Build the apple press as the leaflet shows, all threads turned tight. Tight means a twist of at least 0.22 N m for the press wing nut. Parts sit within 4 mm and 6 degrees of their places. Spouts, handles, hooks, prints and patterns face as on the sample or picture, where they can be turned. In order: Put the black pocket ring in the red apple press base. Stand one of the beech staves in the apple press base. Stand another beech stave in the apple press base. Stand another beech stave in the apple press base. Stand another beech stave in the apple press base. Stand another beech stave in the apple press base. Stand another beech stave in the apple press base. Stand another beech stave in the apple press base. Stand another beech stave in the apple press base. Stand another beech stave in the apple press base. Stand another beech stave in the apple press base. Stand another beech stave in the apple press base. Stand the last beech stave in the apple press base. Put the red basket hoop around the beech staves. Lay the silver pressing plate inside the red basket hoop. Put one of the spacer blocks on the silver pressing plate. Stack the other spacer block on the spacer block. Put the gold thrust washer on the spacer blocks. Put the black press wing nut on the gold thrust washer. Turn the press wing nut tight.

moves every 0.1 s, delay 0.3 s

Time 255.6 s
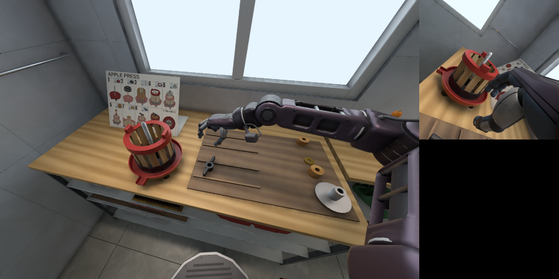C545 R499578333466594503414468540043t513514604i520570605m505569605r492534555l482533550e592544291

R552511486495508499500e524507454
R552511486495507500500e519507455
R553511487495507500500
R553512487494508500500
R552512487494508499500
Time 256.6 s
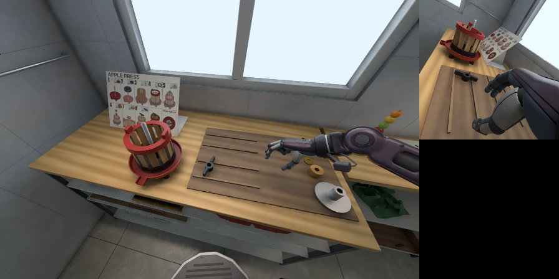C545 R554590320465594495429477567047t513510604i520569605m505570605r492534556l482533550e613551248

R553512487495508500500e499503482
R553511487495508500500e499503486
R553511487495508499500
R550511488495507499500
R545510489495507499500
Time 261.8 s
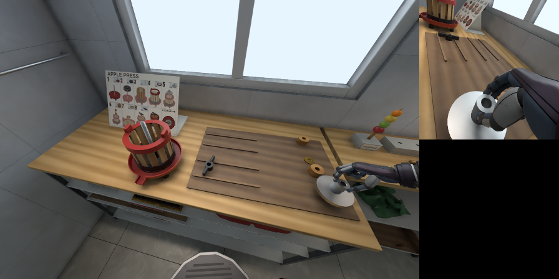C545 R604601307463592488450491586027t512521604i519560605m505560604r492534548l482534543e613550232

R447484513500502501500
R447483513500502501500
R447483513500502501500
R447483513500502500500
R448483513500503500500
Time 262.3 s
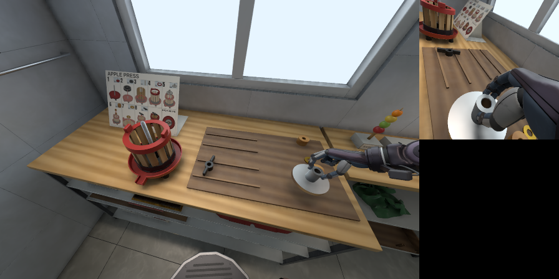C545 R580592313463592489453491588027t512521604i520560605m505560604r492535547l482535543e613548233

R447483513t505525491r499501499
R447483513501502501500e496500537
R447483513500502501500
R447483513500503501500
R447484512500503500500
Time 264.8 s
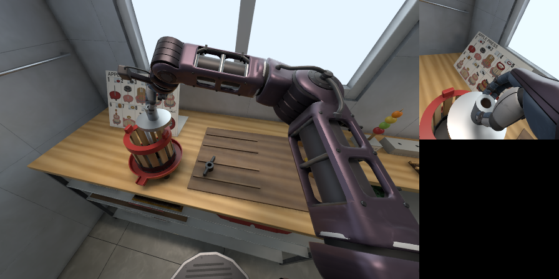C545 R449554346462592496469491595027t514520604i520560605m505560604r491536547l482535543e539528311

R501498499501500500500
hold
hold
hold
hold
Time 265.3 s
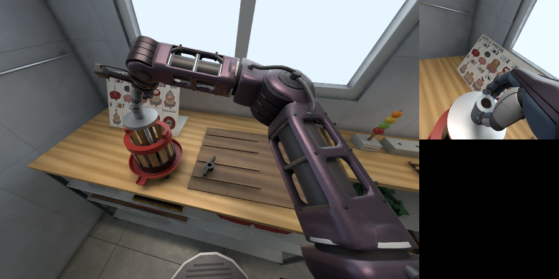C545 R439554347461592496470491595027t513521604i520560605m505560605r491536547l482535543e529528311

R501499498
hold
R500498498
hold
hold
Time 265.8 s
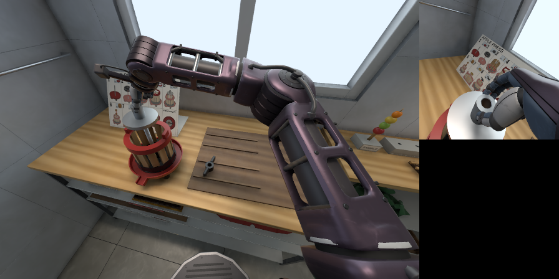C545 R439554347461592497470491595027t513521604i520560605m505560605r491536547l482535543e529528311

hold
R500500498500501499500
R500501497499501498500
R500503497499500497500
R500504498
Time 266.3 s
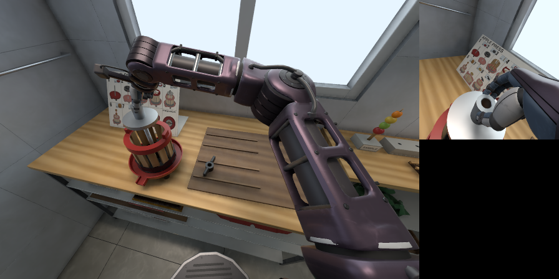C545 R440554347461592497470491595027t513521604i520560605m505560605r491536547l482535543e529528311

R500504499
R500504499
R500504499t503525491m499488495
R500504499
R500504499
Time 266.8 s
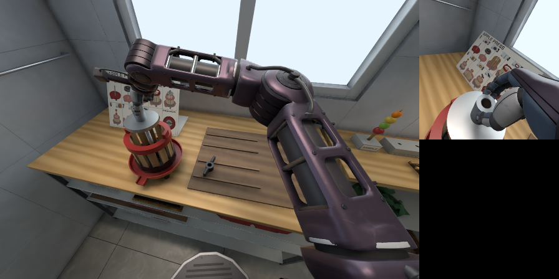C545 R440556346464593496470493595027t513521604i520560605m505560605r491536547l482535543e528529311

R500504498
R500503498
hold
hold
hold
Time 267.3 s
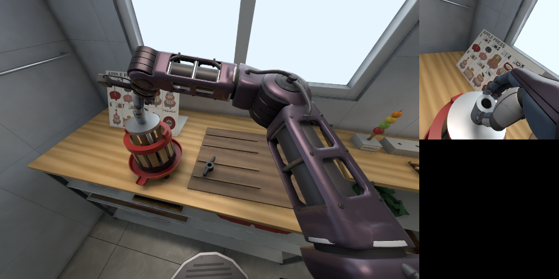C545 R440559347464593496470493595027t513521604i520560605m504560605r491536547l482535543e529530312

R500509499
R500520499
R500528499
R500528499e502513503
R500528498500501500500e502512502
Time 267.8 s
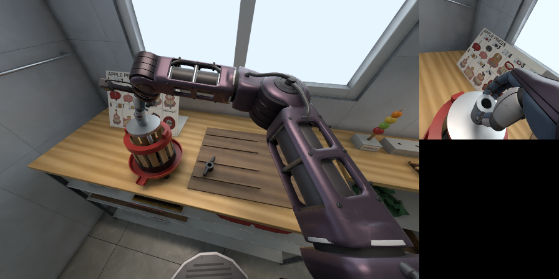C545 R440562347464593496470493595027t513521604i520560605m504560604r491536547l482535543e529531312

R500528499
R500528499
R500527499
R500525499
R500522499
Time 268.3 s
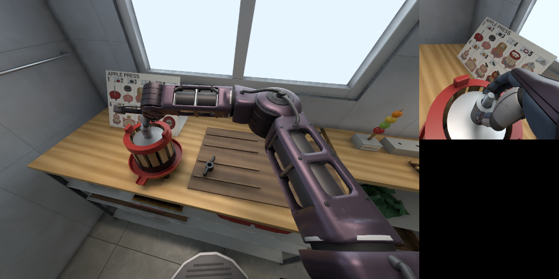C545 R440577347464593496471493595027t513521604i520560605m504560604r491536547l482535543e530539313

R500516498
R500510498
hold
hold
hold
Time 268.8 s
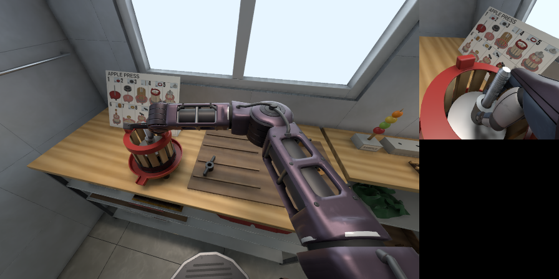C545 R440589346464593496471493595027t513521604i520560605m504560604r491536547l482535543e530547314

R500499499t502519494i499490497m501491497
Rt501507498i500496499m500497499
Rt500499500i500501500m500501500
R500499499t500497500i500503500m499503500
Rt500495500i500506500m500505500
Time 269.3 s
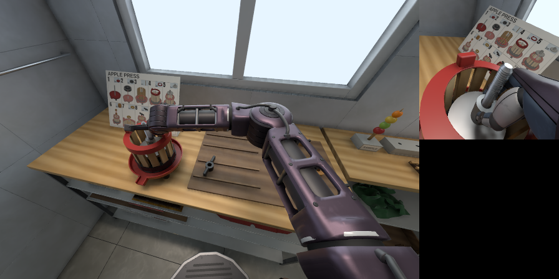C545 R440590347464593496471493595027t513520604i520560605m505560605r491536547l482535543e530548314

Rt500494500i500504500m500503500r500499503l500500501
Ri500502500m501502500l500499505
Rr500498506l500499504
Rr500500504l500499502
Rr500500503l501499503
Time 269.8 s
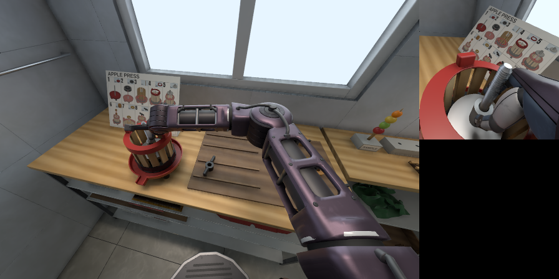C545 R440590347464593496471493595037t513515604i520564605m504564605r491535548l482535543e530548314

R499499499r500500502
hold
Rr500500502
Rr500500501l500500501
R500499499
Rr500499501
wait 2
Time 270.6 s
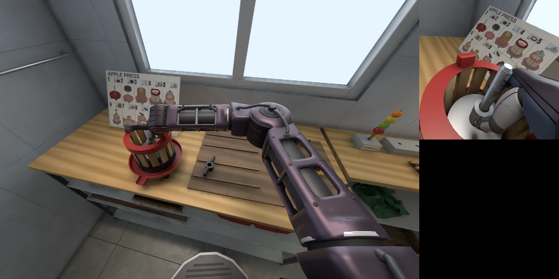C545 R440590347464593496471493595038t513514604i520564605m505564605r491534555l482533550e530548314

R499488499t500488500i500513500m500513500
R499477499e500483499
R499470498m500511500
R500471498t500495500
R502471499
R506471502
R519476505
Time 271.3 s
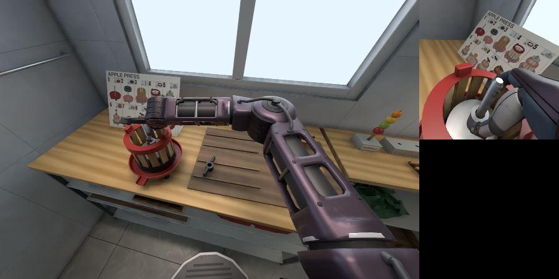C545 R440583347464593496471493595060t513503604i520576605m505576605r491533556l482533550e530543314

R533484508500502500500
R546496509499505500500e539496499
R552506508499508500500e544500497
R553511507499509500500e545504495
R553512507500510500500e544508493
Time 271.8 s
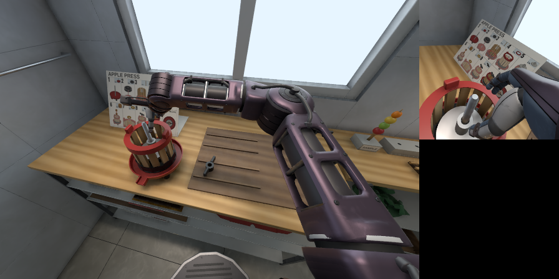C545 R447570349464593496472493596063t513501604i520577605m505577605r491533556l482533550e537537314

R554513507500510500500e544508490
R555514507499510500500e544507487
R554513507499510500500
R553512507499510500500
R553512507499510500500
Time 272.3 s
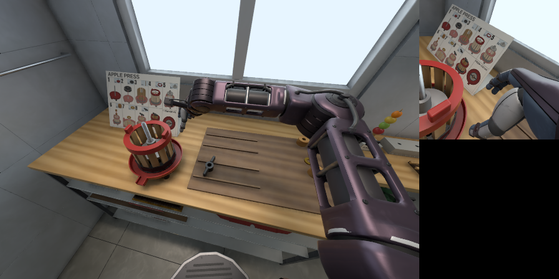C545 R474575353463593502487493599063t513501604i520577605m505577605r491533556l482533550e559539311

R553512506499509500500
R553512507499509499500e534506478
R554513507499510499500e530505478
R554512507500510500500e528505477
R553512507500510500500
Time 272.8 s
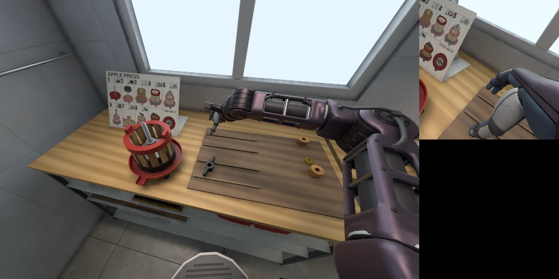C545 R501582358463593506504495600063t513501604i520577605m505577605r491533556l482533550e579544302

R553512507499510500500
R554513507499510500500
R552512507500510500500
R553512507500510500500
R553511508500510500500e515503482
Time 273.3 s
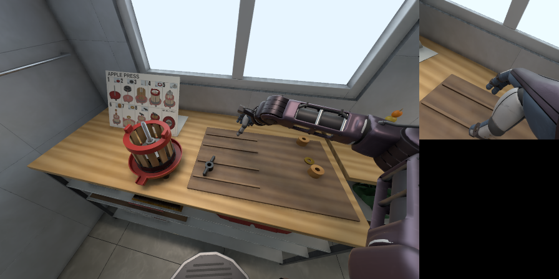C545 R530588362464593511522496598063t513501604i520577605m505577605r491533556l482533550e593547290

R554512508499510500500e512502484
R553512508499510500500e509502487
R553513507499510500500e508504487
R552512507500510500500e506504490
R554512507500510499500e504504494
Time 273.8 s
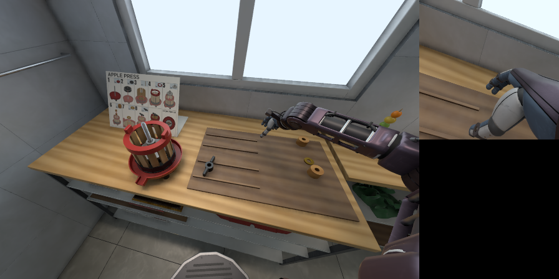C545 R557595366466593517538498592063t513501604i520577605m505577605r491533556l482533550e601550281

R553512507500510500500
R554512507500510500500
R554512508499510500500
R553511508499510499500
R548510507500509500500
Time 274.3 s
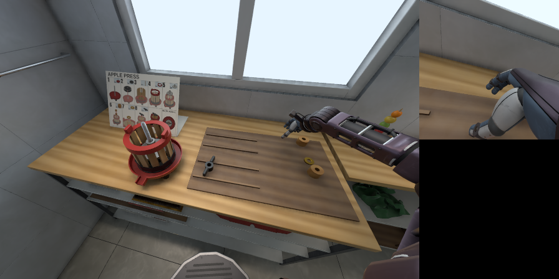C545 R585601371469593521554499584063t513501604i520577605m505577605r491533556l482533550e603552276

R540509506500508500500
R525505503
R509501501500502499500
R500499499
hold
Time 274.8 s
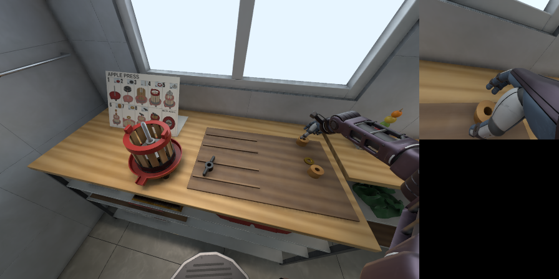C545 R611607374472593525566501575063t513501604i520577605m505577605r491533556l482533550e601555279

hold
hold
hold
R498499500
hold
hold
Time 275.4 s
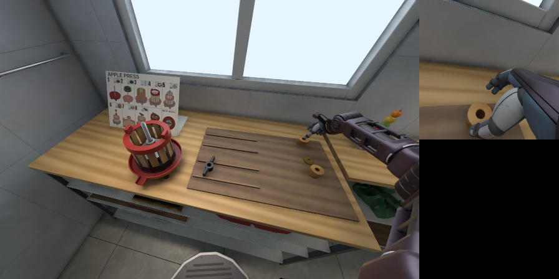C545 R613608375473593525568500574063t513501604i520577605m505577605r491533556l482533550e600556280

hold
R499508499
R500517499
R500521499
R500518499e496504504
R499515499e497504504
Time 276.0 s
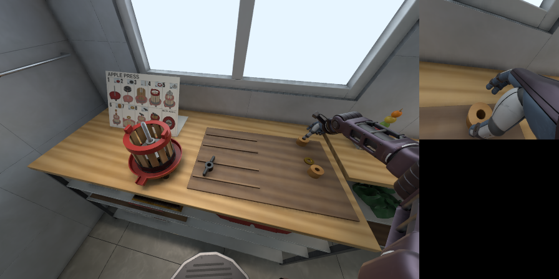C545 R613609375473593525568500574063t513501604i520577605m505577605r491533556l482533550e600556280

R499512499
R499508499
hold
hold
hold
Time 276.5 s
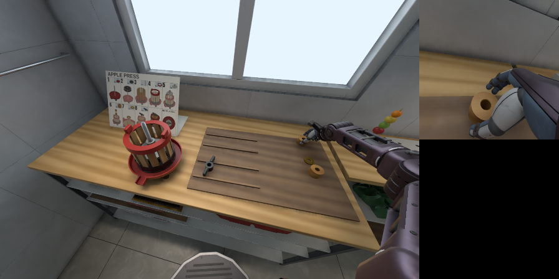C545 R613618375473593525568500574063t513501604i520577605m505577605r491533556l482533550e599559282

Rt500514500i500487500m500488500
hold
Rm500488500
Rt500505500i499500500m500499500r500500499
Rt500512499i499498500m500497499r500500498l501501498
Rt501519497i499494499m500494498r500500497
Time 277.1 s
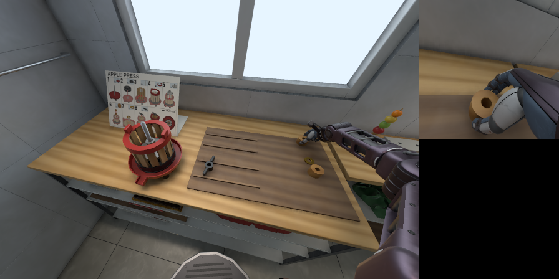C545 R613619375473593525568500574044t513511604i520567605m505568605r491533556l482533550e598559282

Ri499492499m500491498
Rt501519496i499489498m500488498r500500498l500500498
Ri499488499r500500498
Rr500500498l500500498
Ri499489499r500500498l501500498
R499498499
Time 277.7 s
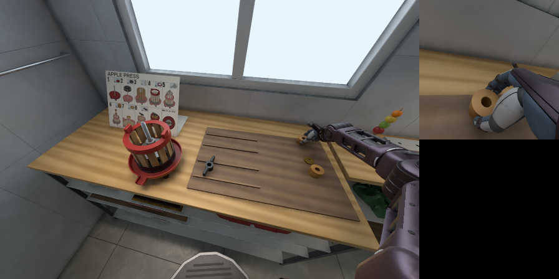C545 R613619375473593525568500574042t513513604i520567605m505568605r491533553l482534547e598559282

R499488499t501520496i499490498m500490498r500500498l500501498
R497476499
R489468497501498500500
R479467495500495500500r500501498l500501498
R464473494500492500500
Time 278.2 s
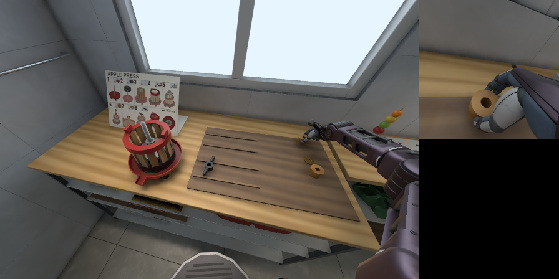C545 R613616375473593525568500574041t513513604i520566605m505567605r492533550l482534545e599559282

R452479493500490500500
R446483492500488500500
R445483491500488500500t502520496r500501499e503491496
R445484491500488500500
R446484491500488500500
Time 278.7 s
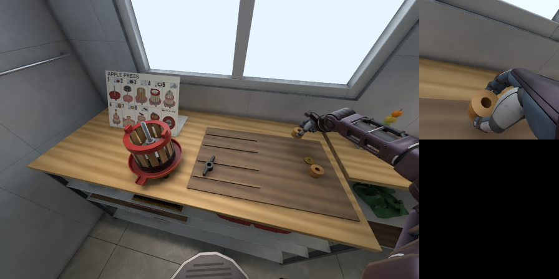C545 R598603373470593522559500581041t512513604i520566605m505567605r492534548l482535543e603553277

R446485491499487501500
R446484491499487501500
R446484492500488500500
R445483492500488500500e491492513
R445483492500488500500e489491516
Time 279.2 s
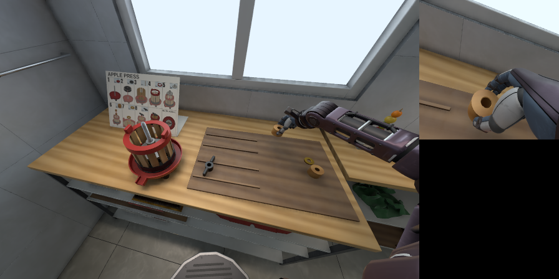C545 R570595368466593515540500592041t513513604i520566605m505567605r492535547l482535542e603550277

R445484491500488500500e488491516
R445484491500488501500
R446484491500487501500
R446484492500487500500
R445484492500488500500
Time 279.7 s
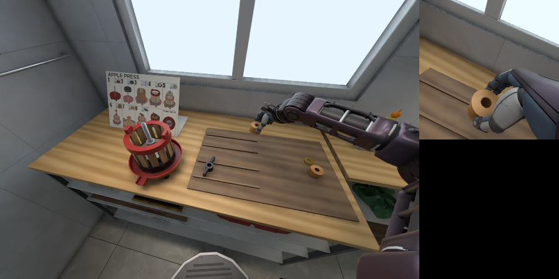C545 R543587364464593508520500598041t513513604i520566605m505567605r492535547l482535542e598547284

R445483492500488500500e476489522
R445483491500488500500e475488521
R446484491500488500500e472488521
R445484491500488500500
R446484492500488500500
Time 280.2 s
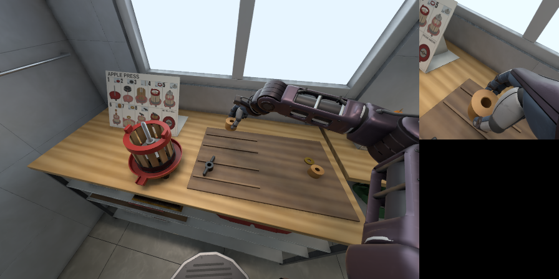C545 R516579360463593500499500600041t513513604i520566605m505567605r492535547l482535542e588543294

R446484492500488501500
R446484491500488501500
R446484491500488500500e462489515
R445483491500488500500e459488513
R445483491500488500500e457489511
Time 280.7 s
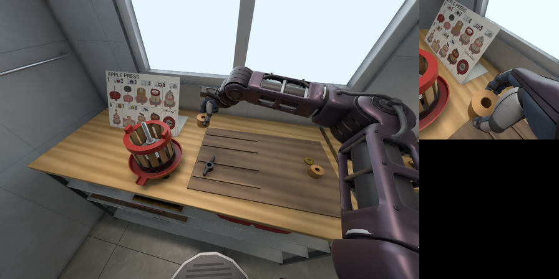C545 R489572356464593491478500597041t513513604i520566605m505567605r492535547l482535542e572538305

R445484491501488500500
R446484491501488500500
R446486491500489501500
R449487491500490501500
R456494491500493500500
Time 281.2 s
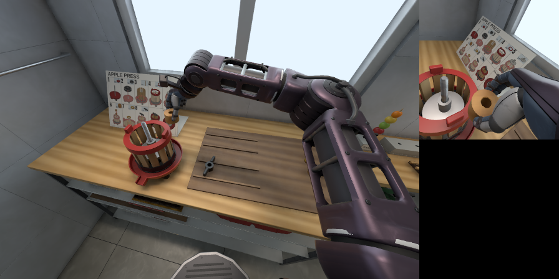C545 R461564351467593484457500590041t513513604i520566605m505567605r492535547l482535542e551533311

R465501492
R480503495
R493501497501500501500
R500499499
hold
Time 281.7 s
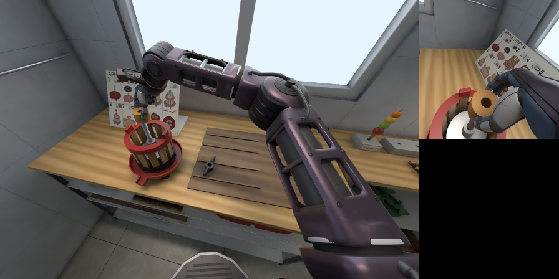C545 R440561347470593479446501584041t513513604i520566605m505567605r492535547l482535542e529532312

hold
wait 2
R500500498
hold
hold
R500499499
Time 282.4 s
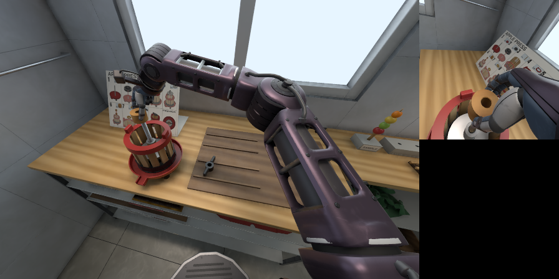C545 R439561347469593480446500584041t513513604i520566605m505567605r492535547l482535542e528533312

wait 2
R500500499501500499500
R501502499503500498500
R501504499503500498500
R501505499t500520496r500501500e502498500
R500506498
R499505498
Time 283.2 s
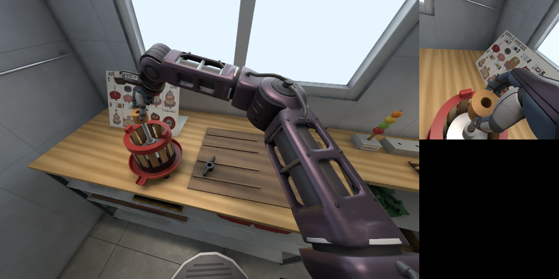C545 R440561347470594482446499584041t513513604i520566605m505567605r492535547l482535542e528533312

R499505499
R499505499
R500506499
R500506499
R500504499
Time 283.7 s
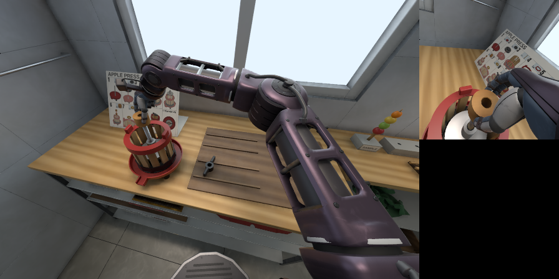C545 R440564347471594483446499584041t512513604i520566605m505567605r492536547l482535542e529533312

hold
hold
Rt502520496
hold
R499501499
